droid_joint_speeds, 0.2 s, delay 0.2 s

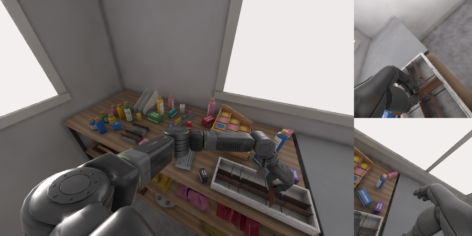R joints 109 33 -76 81 -106 91 -134, 572 -166 447, 0 0 -100, 100 0 0, 96, tips 15 -12 123, 21 106 124, 4 106 125, -13 107 122, -28 104 102. L joints 66 15 -74 72 80 -56 -29, 521 -53 89, 3 -1 -100, -22 98 -2, 0, tips 14 -40 124, 23 -54 125, 6 -53 125, -10 -43 56, -22 -42 51. Torso joints 336. Base. Head 42 36. Camera 66 57 642, 59 54 -60, 67 -74 -1

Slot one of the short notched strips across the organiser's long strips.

[0.00, 0.00, 0.00, 0.00, 0.00, 0.00, 0.00, 0.00, 0.000, 0.000, 0.000, 0.000, 0.000, 0.000, 0.000, 0.000, 0.000, 0.000, 0.000, 0.000, 0.000, 0.000, 0.000, -0.02, 0.00, -0.04, 0.04, -0.10, 0.06, 0.04, 1.00, 0.000, 0.000, 0.000, 0.000, 0.000, 0.000, 0.000, 0.000, 0.000, 0.000, 0.000, 0.000, 0.000, 0.000, 0.000, 0.000, 0.000, 0.000, 0.00, 0.00, 0.00]
